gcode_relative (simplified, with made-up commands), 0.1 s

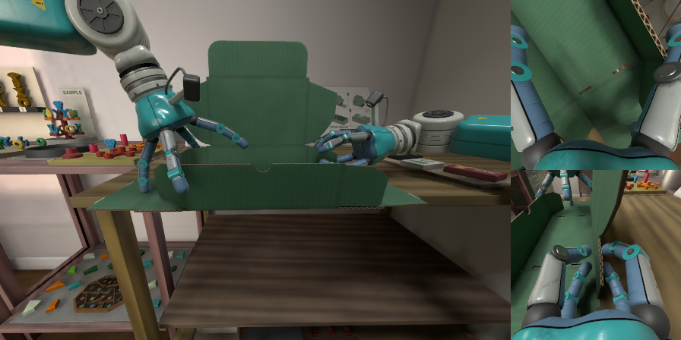R 519 -141 50, 3 97 -22, 70 -18 -69, 21, tips 0 -17 123, 20 0 123, 0 17 123, -17 0 123. L 449 99 38, 7 -38 -92, -99 -16 -1, 126, tips 0 92 111, 90 0 112, 0 -90 112, -91 0 111. Base. Head 0 17. Camera 170 0 125, 96 0 -30, 0 -100 0

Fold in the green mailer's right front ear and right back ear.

T1 G91 G1 X-0.7 Y-10.8 Z3.0 A-3.1 B0.2 C0.0 S26.6
T1 M100 (thumb) 0.0 -2.6 0.1
T1 M100 (index) 1.2 0.0 0.3
T1 M100 (middle) 0.0 2.3 0.0
T1 M100 (ring) -2.4 0.0 0.1
